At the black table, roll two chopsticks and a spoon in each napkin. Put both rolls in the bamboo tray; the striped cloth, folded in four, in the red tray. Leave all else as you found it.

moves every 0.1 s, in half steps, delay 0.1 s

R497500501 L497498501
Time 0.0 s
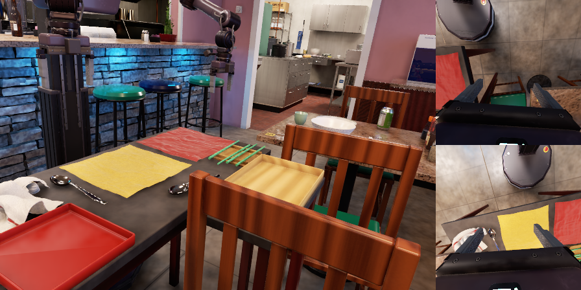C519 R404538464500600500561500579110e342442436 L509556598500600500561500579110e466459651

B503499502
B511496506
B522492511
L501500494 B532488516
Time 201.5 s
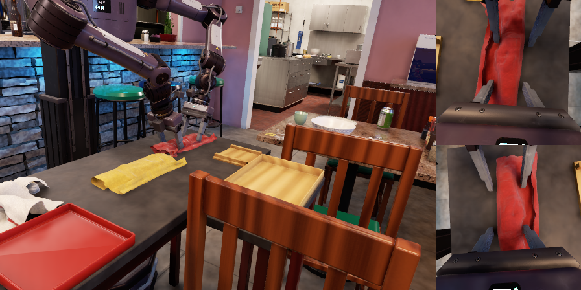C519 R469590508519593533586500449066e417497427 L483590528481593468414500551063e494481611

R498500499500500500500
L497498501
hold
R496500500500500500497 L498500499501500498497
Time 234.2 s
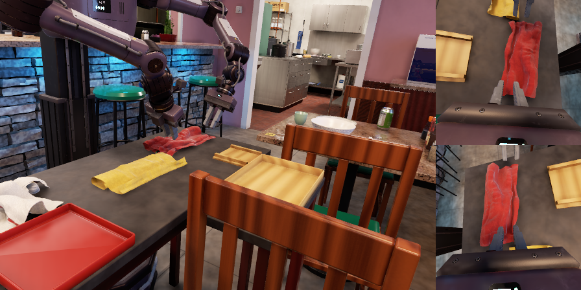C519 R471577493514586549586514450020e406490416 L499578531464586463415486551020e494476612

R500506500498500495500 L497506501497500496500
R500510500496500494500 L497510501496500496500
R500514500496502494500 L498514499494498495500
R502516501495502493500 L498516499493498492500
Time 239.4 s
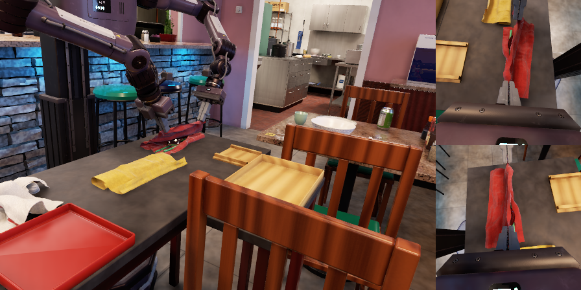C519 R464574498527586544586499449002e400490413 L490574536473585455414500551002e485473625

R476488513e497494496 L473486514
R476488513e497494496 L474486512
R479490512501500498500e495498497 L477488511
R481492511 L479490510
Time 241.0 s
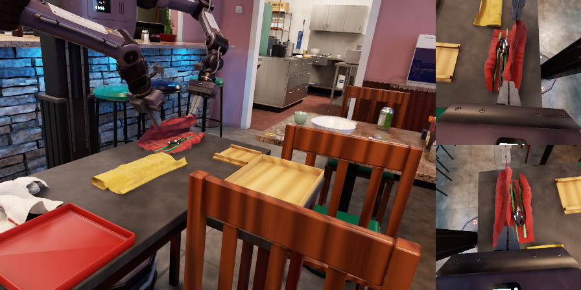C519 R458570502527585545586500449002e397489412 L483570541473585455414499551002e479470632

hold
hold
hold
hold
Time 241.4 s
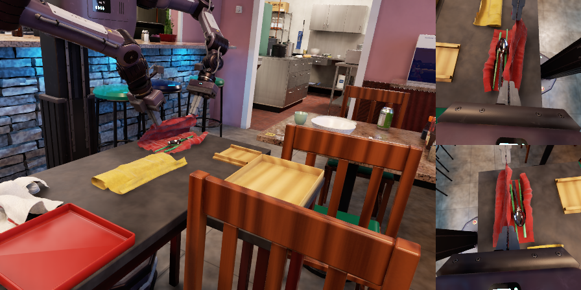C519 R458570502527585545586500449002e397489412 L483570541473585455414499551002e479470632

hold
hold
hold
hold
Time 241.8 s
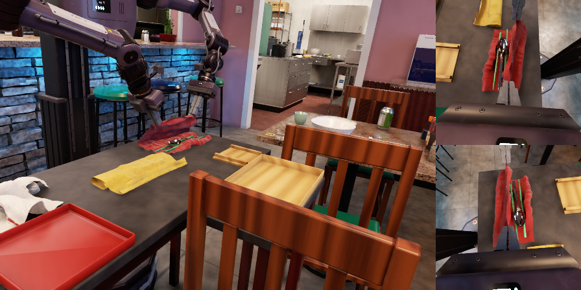C519 R458570502527585545586500449002e397489412 L483570541473585455414499551002e479470632

hold
hold
R495498502 L496498500
R491498505 L492498503
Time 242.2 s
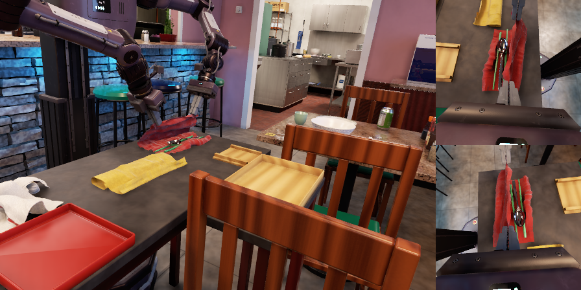C519 R458570502527585545586499449002e397489412 L483570541473585455414499551002e479470632

R483498507 L483496507
R477496511 L474496512501500498500
R471494514499500502500 L471494514
R470494516 L468494515501498498500
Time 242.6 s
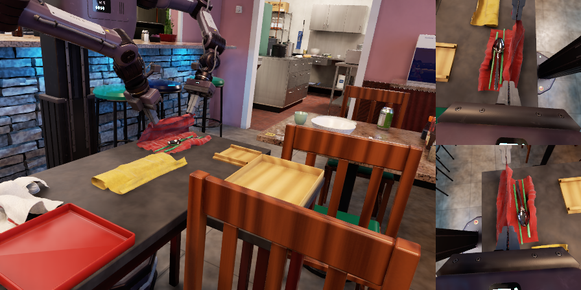C519 R454569505527585545586500449002e397490412 L479569543473585455414500551002e477470633

R470496516 L468494515
R470498516 L467496517
R468500515 L469500518
R467504517499500502500 L470504516501500498500
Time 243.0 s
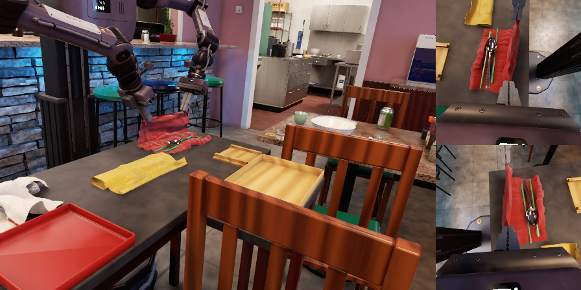C519 R448569508526585545586500449002e396491412 L473569547474586455414500550002e472468637

R469510518 L469508514
R472512515497500501500 L470512516503500499500
R472514515 L470514516
R470514516 L471514517
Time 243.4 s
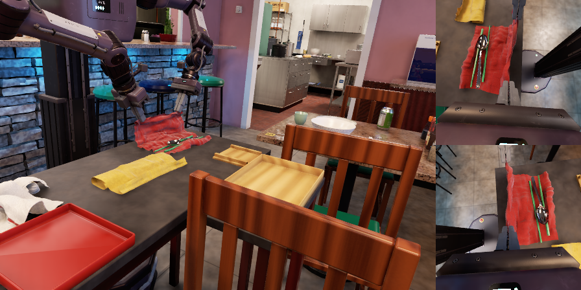C519 R442571512525586544586500449002e396493413 L467571550475586456414500550002e469467639

R471514514 L472514515
R472516515 L471516514
R475520514 L473520514501500498500
R479522512 L476524513
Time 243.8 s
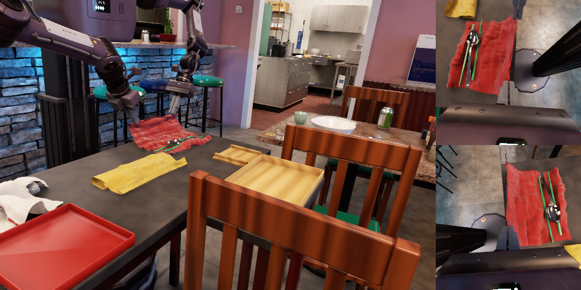C519 R436575516525586544586500449002e394497414 L461575554475586456414500550002e467466640

R479524512 L479524512
R479526510 L479524512
R480528508 L481526511
R483528507 L484528510
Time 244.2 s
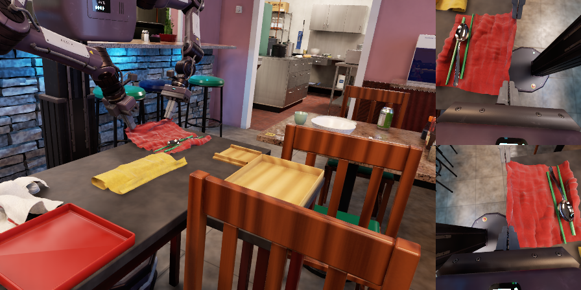C519 R432581518525586544586501449002e393501416 L456580557475587457414500550002e468467640

R488526507 L486528506
R489526504498500499500 L489526504
R493518501 L493516501
R496508500500500500500 L497508501
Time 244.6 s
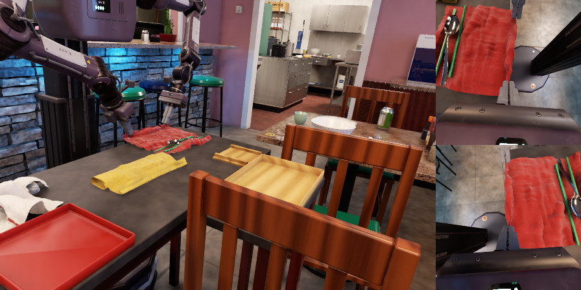C519 R430587520526587543586500449002e392504417 L454587558475587457414500550002e471469638

hold
hold
hold
R498500499500500500520 L497498501500500500520
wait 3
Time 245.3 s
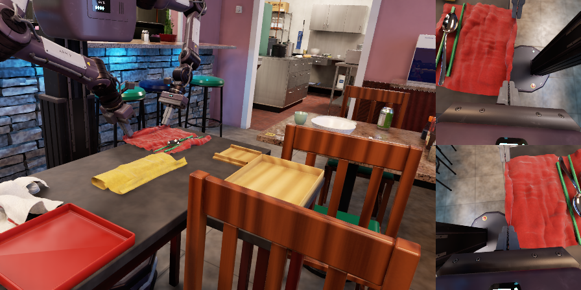C519 R429587520525587543586500449002e391505418 L454587558475587457414500550002e471470638

hold
hold
hold
hold
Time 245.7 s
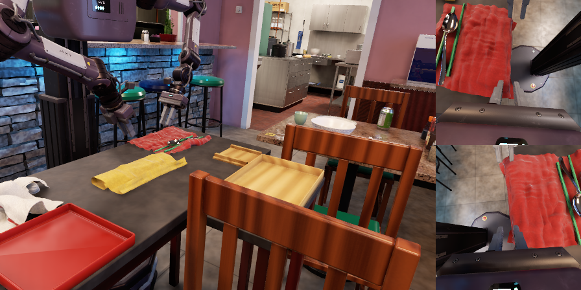C519 R430587520525587543586500449022e391505418 L454587558475587457414500550022e471470638

R498494499 L498496499
R496488498 L498490499
R497478496 L500478500
R501468494e507480490 L504468500
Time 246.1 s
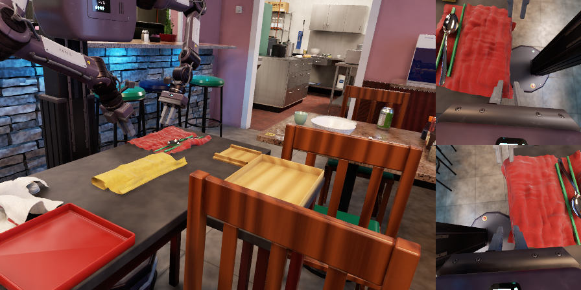C519 R429586520525587543586500449022e391504417 L454586558475587457414500550022e471469638

R509464487 L512464495
R520466481 L520466487502502501500
R529470478 L529470481
R535476475 L536476477500500500500
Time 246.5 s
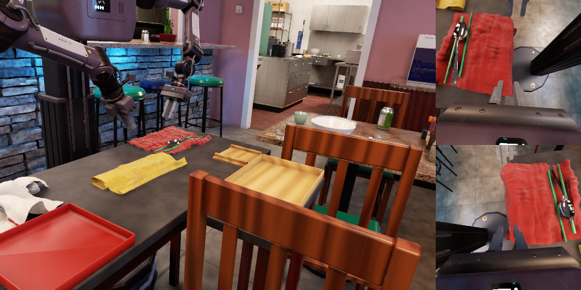C519 R432579517525587543586500449022e393499415 L457579557475587457414500551022e468466640

R539482475 L537482474
R542488474 L538488472
R540494473 L539492470497500501500
R543498472501500498500 L539498470
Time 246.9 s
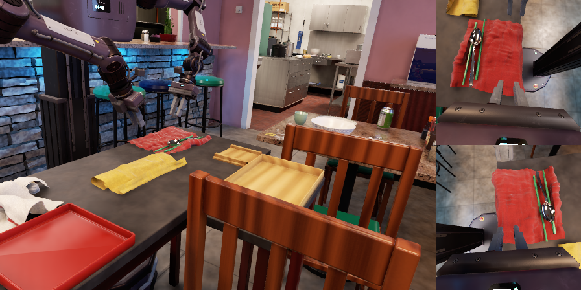C519 R441575511525587543586500449022e395495413 L466575552475587457414500551022e471467638

R543500472 L539498470
R543500472 L539500470
R543500472 L541500471497500501500e536508473
R543500472 L540500473
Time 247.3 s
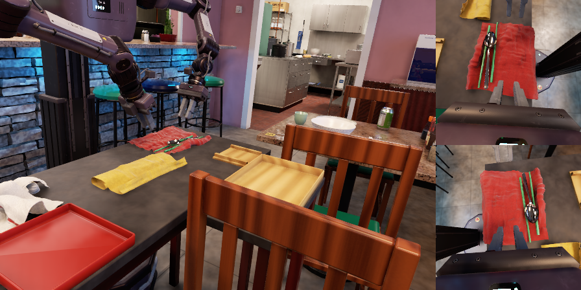C519 R451575505526586544586500449022e396492413 L475575545474586456414500551022e476471634

R543500472503500499500 L543498472
R542502474 L537500471499500502500
R539506475 L539504470
R537512476 L537510471497500501500
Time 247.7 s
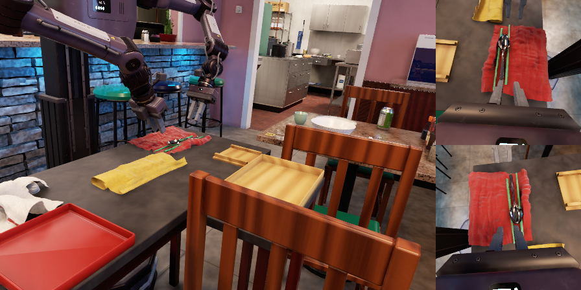C519 R461575499526586545586500449022e398491413 L485575539473585455414500551022e483472628

R536522477501500498500 L536516473
R533528478 L532522476497500501500
R529528481501500498500 L529524478497500501500
R524524483 L524522483497500501500
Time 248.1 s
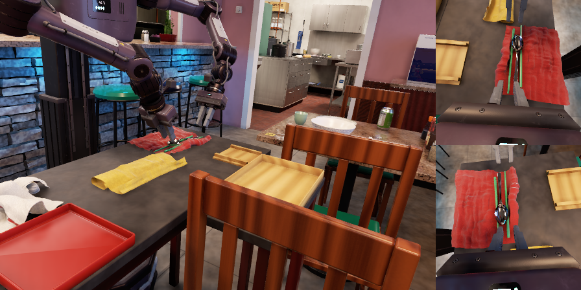C519 R469580494526585545586500449022e401492414 L493579533472584453414499551022e489475621

R514516489 L515512487
R505508494501500498500 L505506494498500499500
hold
hold
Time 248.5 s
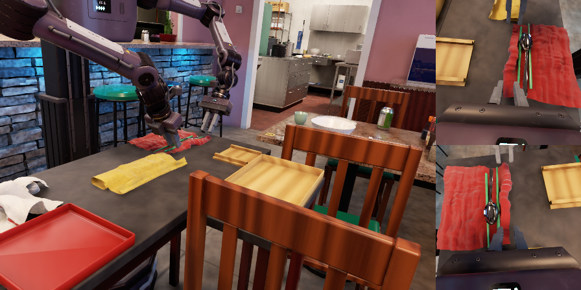C519 R474584491527585546586500450022e403493416 L497583530471583452414500551022e491477617

hold
hold
R498502499 L498500499500500500504
R498504499 L498502499
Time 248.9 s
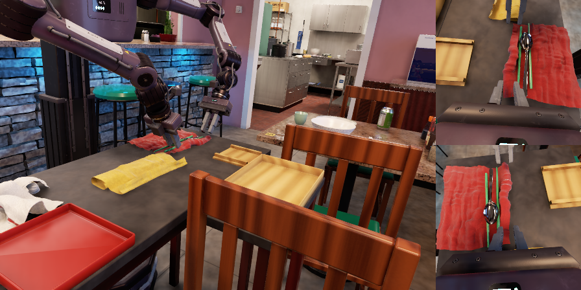C519 R474584491527585546586500449022e403493416 L497583530472583452414500551022e491477617

R497506501 L497504501
R497508501 L496506500
R497510501 L496508498
R497510501 L498508499497498501500
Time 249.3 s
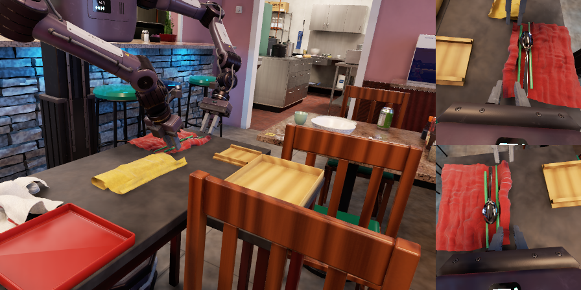C519 R474586492527585546586500449022e403494416 L497584530471583452414500551026e491478617

R497512501 L499508502
R497510501 L499508502
R496508500 L496508500
R495508502 L496508500
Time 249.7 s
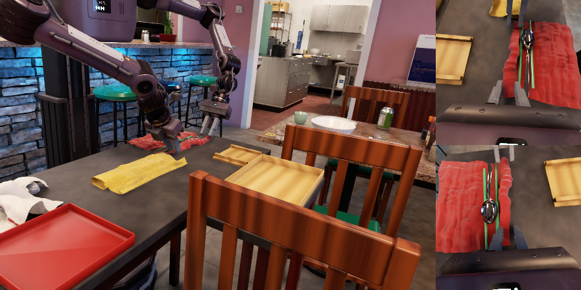C519 R474588492527585546586500450022e403495417 L497586530471582451414500550026e491479616

R492504503 L498508499
R489500504 L498508499
R487500505 L497510501
R487502505 L497508501
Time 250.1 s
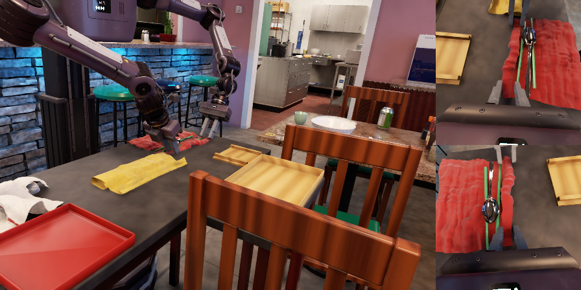C519 R472590493527585546586500449022e403496417 L497588530471582451414500550026e492480615

R491502505 L497510501500500500500
R496502503 L497512501
R497500501501500503500
hold
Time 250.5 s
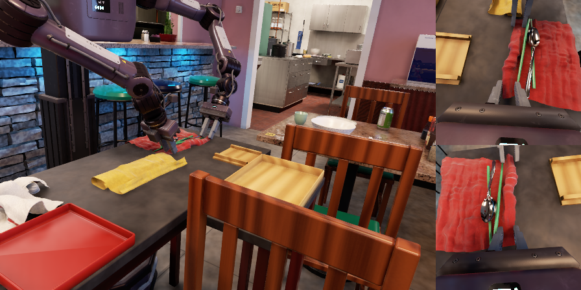C519 R471590494527585546586500449022e402496417 L497588530470581450414500550026e492480615

R500500500500500500500
hold
hold
hold
